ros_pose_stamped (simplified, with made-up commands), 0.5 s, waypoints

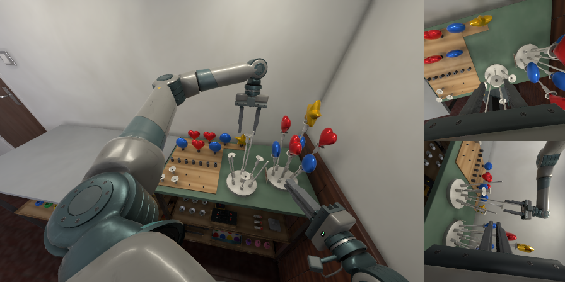R 500 86 240, 52 84 -12, 6 10 99, 9. L 616 347 278, -15 -13 -98, 51 -86 4, 54. Base. Head 46 38. Camera 115 64 650, 54 57 -62, 72 -69 0
right_pose: {position: {x: 0.5001, y: 0.0856, z: 0.2397}, orientation: {x: 0.205, y: 0.719, z: 0.639, w: 0.181}}
right_gripper: {position: 0.0095}
left_pose: {position: {x: 0.6155, y: 0.3475, z: 0.2777}, orientation: {x: 0.960, y: 0.261, z: -0.090, w: 0.043}}
left_gripper: {position: 0.0537}
base: {forward: 0.0000, left: 0.0000, turn_left: 0.000}
head: {pan: 0.806, tilt: 0.663}

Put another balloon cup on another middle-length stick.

right_pose: {position: {x: 0.4993, y: 0.0864, z: 0.2399}, orientation: {x: 0.205, y: 0.719, z: 0.638, w: 0.181}}
right_gripper: {position: 0.0098}
left_pose: {position: {x: 0.5202, y: 0.4075, z: 0.2699}, orientation: {x: 0.902, y: 0.425, z: -0.069, w: 0.033}}
head: {pan: 0.803, tilt: 0.663}
